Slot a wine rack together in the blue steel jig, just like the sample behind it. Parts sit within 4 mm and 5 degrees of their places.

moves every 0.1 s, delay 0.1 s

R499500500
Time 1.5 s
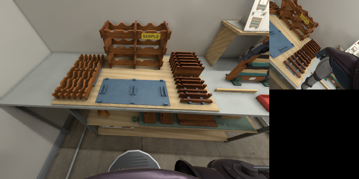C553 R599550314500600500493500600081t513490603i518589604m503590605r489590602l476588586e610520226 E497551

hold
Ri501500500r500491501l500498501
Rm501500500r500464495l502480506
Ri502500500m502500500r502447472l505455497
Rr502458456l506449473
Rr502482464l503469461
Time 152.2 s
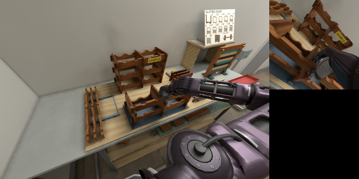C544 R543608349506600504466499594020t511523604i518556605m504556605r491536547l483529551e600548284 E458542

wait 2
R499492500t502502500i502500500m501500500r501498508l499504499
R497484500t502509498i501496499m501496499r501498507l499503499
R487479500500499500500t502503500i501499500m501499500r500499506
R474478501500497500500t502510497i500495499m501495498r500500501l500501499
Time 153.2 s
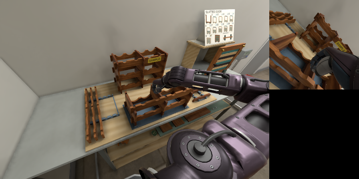C544 R529597350505600504457499590000t514540599i519548603m505547602r492534553l483532548e596549294 E458542

R460489502499480500500
R461490502499480500500r500500501
R461490502499481501500
R460490502499481501500
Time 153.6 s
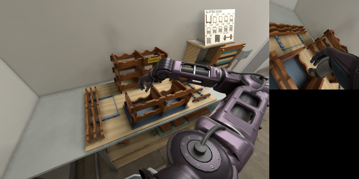C544 R513592351505600504434500575015t513526604i520554605m505554605r492534555l482533550e588551306 E458542

R461491502500481501500
R461492502500480500500
R461493502499480500500
R461494502499480500500
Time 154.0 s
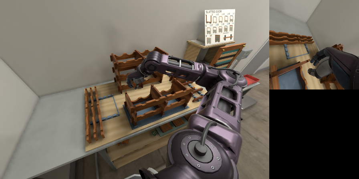C544 R497588352503600504416501555016t513525604i520554605m505554605r492534555l482533550e578554317 E458542

R460494502499481501500
R460494502500481501500e467502521
R460495502500481501500e465499519
R460496501500480500500e463502517
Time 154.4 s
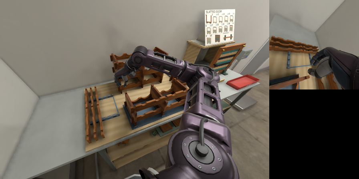C544 R481586353502600502405501530016t513525604i520554605m505554605r492534555l482533550e564557327 E458542

R460498501499480500500e460503516
R461499501499480500500
R461500502499481501500
R460502501499481501500
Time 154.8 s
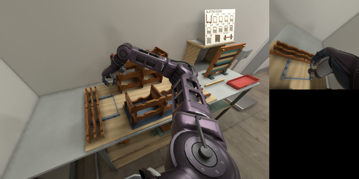C544 R465585354501600501400501502016t513525604i520554605m505554605r492534555l482533550e548557333 E458542

R460505501500481501500e457497506
R460507501500482500500e455494503
R461511501500485500500e454495501
R463516500500488500500e456500498
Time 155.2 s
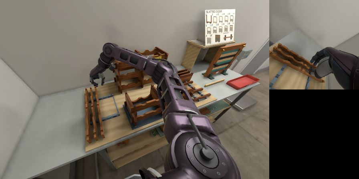C544 R449587354500600500403500475016t513525604i520554605m505554605r492534555l482533550e529556336 E458542

R471519501501492501500
R479519500501495501500
R489516499
R495511499
